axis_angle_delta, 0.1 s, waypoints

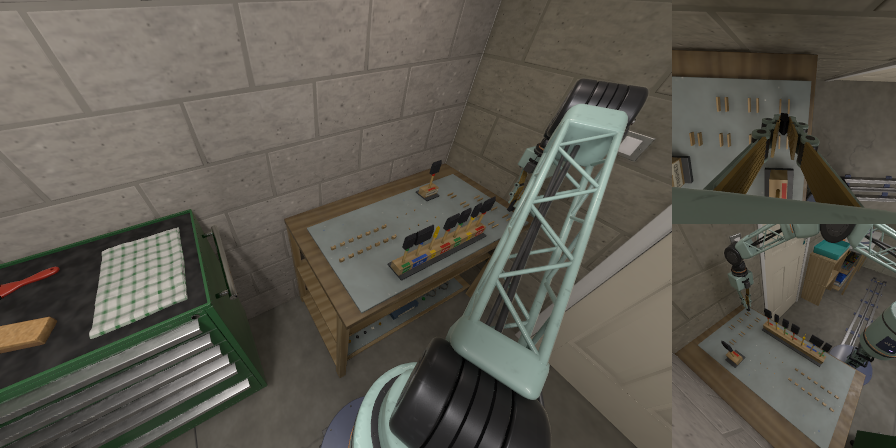R 453 -978 133, 1 -2 -100, -99 10 -1, 16. Base. Camera 52 171 860, 63 -34 -70, -48 -88 0

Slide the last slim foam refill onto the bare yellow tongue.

position: 0.1 5.6 9.2; rotation: 0.09 0.02 -1.00 11.2; gripper: 0.0
base: 0.0 0.0 0.0
